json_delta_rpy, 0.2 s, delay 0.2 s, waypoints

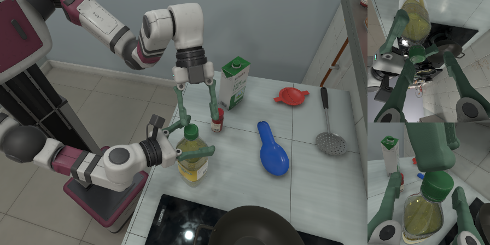R 596 147 231, 40 89 -24, 91 -41 0, 100. L 596 155 304, 42 -39 -82, 68 73 0, 58. Camera 782 -128 742, -38 46 -81, 81 58 -5

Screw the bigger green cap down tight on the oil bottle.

{"right": {"position": {"x": -5.7, "y": -17.8, "z": -20.1}, "rotation": {"roll": 0.5, "pitch": 0.2, "yaw": 0.3}}, "left": {"position": {"x": -4.7, "y": -19.9, "z": 0.0}, "rotation": {"roll": -0.1, "pitch": 0.5, "yaw": -4.3}}}
